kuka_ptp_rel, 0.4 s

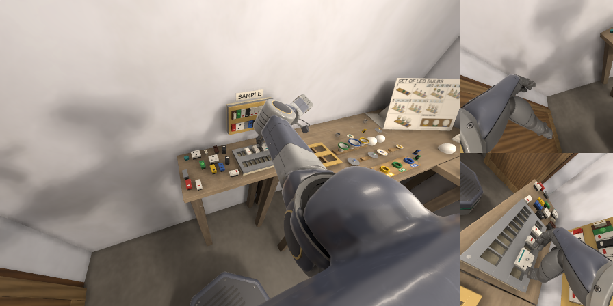R joints 34 89 110 36 -75 -102 -149, 489 -542 71, 23 -6 -97, 26 97 0, 48, tips 15 15 125, 23 78 126, 6 78 126, -10 40 65, -21 39 59. L joints 83 93 -46 114 92 -97 32, 389 321 315, 0 0 -100, -100 0 0, 96, tips 15 12 123, 21 -106 124, 4 -106 125, -13 -107 122, -28 -104 102. Torso joints 522. Base. Head -35 45. Camera 100 -47 587, 58 -40 -70, -57 -82 0

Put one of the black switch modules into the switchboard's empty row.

R: PTP_REL {A1 -12.04, A2 1.75, A3 -0.36, A4 10.02, A5 -1.05, A6 0.74, A7 11.14}
R: GRIP(30.3)
R: SET_thumb({thumb_x 0.1, thumb_y 3.0, thumb_z -0.3})
R: SET_index({index_x 0.0, index_y -3.7, index_z -0.2})
R: SET_middle({middle_x 0.0, middle_y -3.4, middle_z -0.3})
L: PTP_REL {A1 -0.08, A2 0.31, A3 0.25, A4 -0.21, A5 0.25, A6 -0.16, A7 0.05}
SET_torso({t1 -1.9})
